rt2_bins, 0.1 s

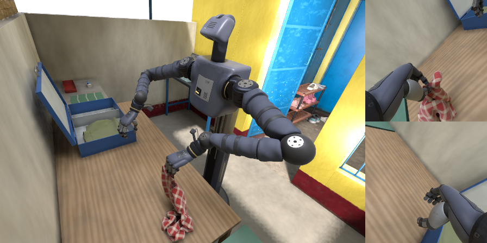R 480 -172 182, -1 0 -100, 94 33 -1, 50, tips 15 14 125, 21 79 126, 4 79 125, -13 80 121, -28 82 109. L 423 211 199, 19 -6 -98, -94 27 -20, 0, tips 16 -40 123, 17 -55 124, 7 -45 63, -10 -43 56, -22 -42 51. Base. Camera 714 687 806, -49 -70 -52, -84 53 7

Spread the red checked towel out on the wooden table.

0 128 128 128 128 128 128 122 128 128 128 128 128 128 128 128 128 128 128 128 128 128 128 133 126 141 126 123 127 255 128 128 128 128 128 128 128 128 128 128 128 128 128 128 128 128 128 128
